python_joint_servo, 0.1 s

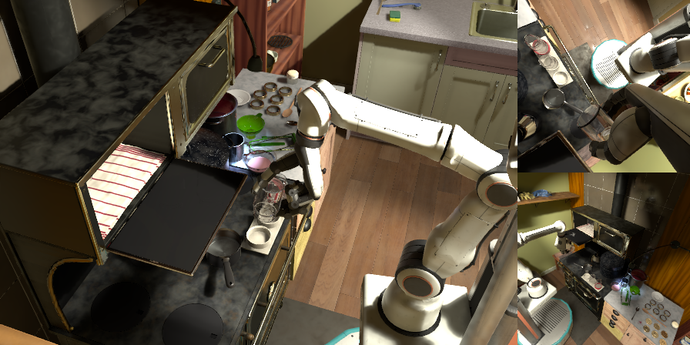R joints 15 -22 108 -21 106 119, 452 -40 1128, 72 26 -65, -66 -5 -75, 60, tips 22 25 177, 34 107 178, 9 107 178, -14 61 80, -31 59 72. Torso joints 396. Base. Camera 323 899 2056, 12 -74 -66, -99 -17 0
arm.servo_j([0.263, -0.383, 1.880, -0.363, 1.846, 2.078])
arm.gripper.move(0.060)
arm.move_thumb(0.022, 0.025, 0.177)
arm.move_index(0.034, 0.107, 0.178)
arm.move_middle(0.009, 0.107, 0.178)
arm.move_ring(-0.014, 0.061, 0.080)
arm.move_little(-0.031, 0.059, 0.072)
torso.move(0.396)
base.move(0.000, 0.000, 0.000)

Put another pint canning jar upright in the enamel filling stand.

arm.servo_j([0.452, -0.334, 1.938, -0.215, 1.832, 1.941])
arm.gripper.move(0.045)
arm.move_thumb(0.025, 0.056, 0.170)
arm.move_index(0.033, 0.091, 0.175)
arm.move_middle(0.009, 0.092, 0.174)
arm.move_ring(-0.015, 0.061, 0.079)
arm.move_little(-0.031, 0.059, 0.073)
